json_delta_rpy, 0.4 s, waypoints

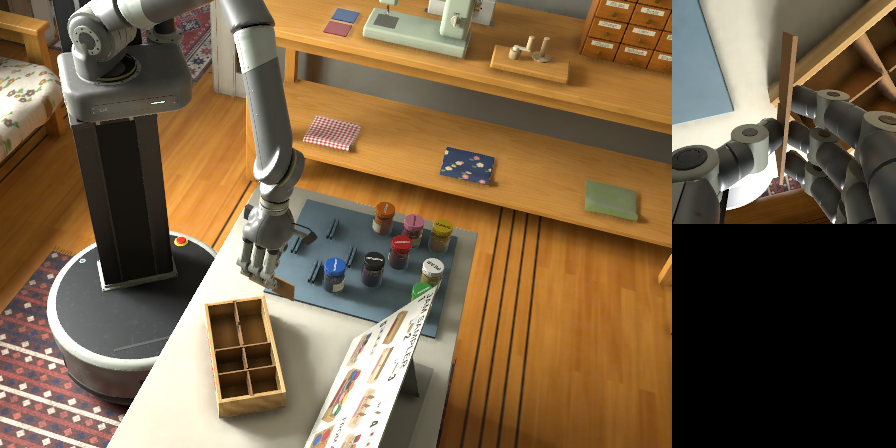R 601 228 924, 9 -11 -99, 64 -75 14, 0, tips 0 -12 176, 30 10 177, 0 9 178, -30 8 178. Base. Camera 1603 -92 2087, -65 31 -69, 35 93 8

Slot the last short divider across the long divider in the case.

{"arm": {"position": {"x": 29.0, "y": -52.8, "z": -1.5}, "rotation": {"roll": 0.2, "pitch": 0.1, "yaw": 25.0}, "thumb": {"thumb_x": 0.0, "thumb_y": 18.2, "thumb_z": -9.4}, "index": {"index_x": 0.0, "index_y": -8.5, "index_z": -3.6}, "middle": {"middle_x": 0.0, "middle_y": -10.6, "middle_z": -4.8}, "ring": {"ring_x": 0.0, "ring_y": -9.4, "ring_z": -3.8}}}
